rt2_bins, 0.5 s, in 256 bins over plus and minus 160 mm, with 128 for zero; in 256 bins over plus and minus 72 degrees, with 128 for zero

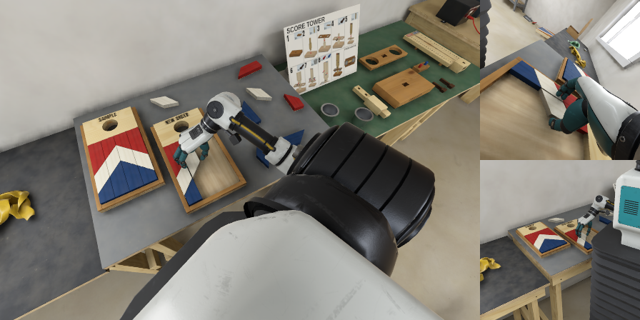R 390 -214 41, 6 19 -98, 33 92 20, 51, tips 15 14 124, 24 80 126, 7 80 126, -10 42 57, -22 41 51. Base. Head -48 60. Camera 37 -54 667, 33 -37 -87, -74 -67 0

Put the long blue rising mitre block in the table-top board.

0 129 111 146 110 134 128 108 128 126 128 128 128 128 128 128 128 128 126 132 128 127 132 128 128 128 128 128
